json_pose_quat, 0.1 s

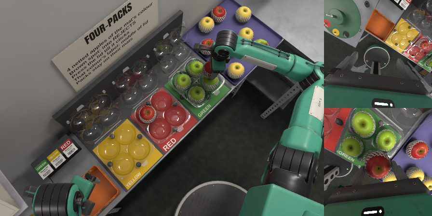R 404 -592 140, 6 -2 -100, 39 -92 4, 73. L 575 73 406, 0 0 -100, 0 -100 0, 110. Base. Camera 380 -12 1193, 13 -29 -95, -92 -40 0
{"right": {"position": [0.404, -0.592, 0.140], "rotation": [0.015, 0.980, 0.198, 0.029], "gripper": 0.073}, "left": {"position": [0.575, 0.073, 0.406], "rotation": [0.001, -1.000, 0.000, 0.001], "gripper": 0.110}, "base": [0.000, 0.000, 0.000]}

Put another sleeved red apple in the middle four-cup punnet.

{"right": {"position": [0.422, -0.538, 0.140], "rotation": [0.011, 0.980, 0.198, 0.030], "gripper": 0.070}}
